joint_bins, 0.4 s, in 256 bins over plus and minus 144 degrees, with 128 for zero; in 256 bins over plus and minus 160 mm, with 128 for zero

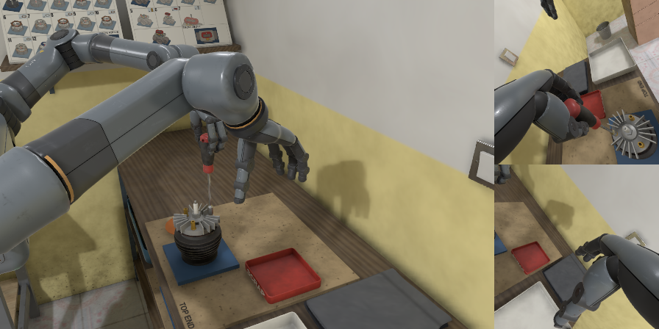R joints 69 111 -45 119 112 -65 13, 515 -335 417, 0 1 -100, 94 35 0, 96, tips 17 -13 122, 29 106 123, 6 107 125, -18 107 121. L joints 107 64 -85 106 123 -52 -14, 549 15 347, 0 0 -100, -28 96 0, 26, tips 17 -24 123, 25 -68 125, 6 -67 124, -13 -40 64. Torso joints 722. Base. Camera 223 -862 738, 40 81 -43, 89 -45 -2

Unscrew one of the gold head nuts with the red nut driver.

128 128 128 128 128 128 128 255 128 128 128 128 128 128 128 128 128 128 128 128 131 129 124 132 122 132 140 30 128 126 128 128 130 128 128 130 128 128 128 124 129 128 128 128
